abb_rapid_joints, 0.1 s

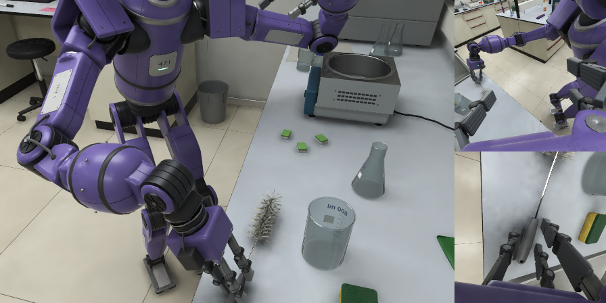R joints 77 50 -30 79 -111 78 -100, 749 -153 884, 30 33 -90, 67 59 44, 31. L joints 39 73 47 123 -34 94 -17, 327 215 1249, -3 -87 -49, -99 -2 10, 128. Torso joints 400. Camera 1119 -385 1501, -70 41 -58, 51 86 0
T_ROB_R: MoveAbsJ [77.2,50.4,-30.2,78.9,-111.4,78.1,-100.3], vmax, fine, tool0;
T_ROB_R: g_MoveTo 30.5;
T_ROB_L: MoveAbsJ [39.5,73.2,47.4,122.9,-33.9,94.5,-16.6], vmax, fine, tool0;
T_ROB_L: g_MoveTo 128.0;
Set_torso [400.2];

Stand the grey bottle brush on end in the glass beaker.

T_ROB_R: MoveAbsJ [77.2,50.2,-30.3,78.8,-111.6,77.8,-100.3], vmax, fine, tool0;
